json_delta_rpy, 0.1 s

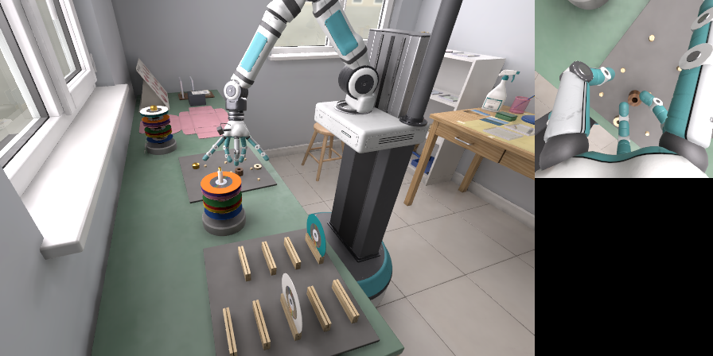R 525 -31 102, 12 29 -95, -16 -94 -31, 54, tips 0 -35 147, 113 -36 129, 21 28 146, -21 28 147, -112 -36 129. Base. Camera 720 864 606, -29 -79 -54, -94 33 2

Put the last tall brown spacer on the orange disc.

{"arm": {"position": {"x": -3.3, "y": -8.8, "z": -6.4}, "rotation": {"roll": -3.1, "pitch": 0.9, "yaw": 0.6}}}
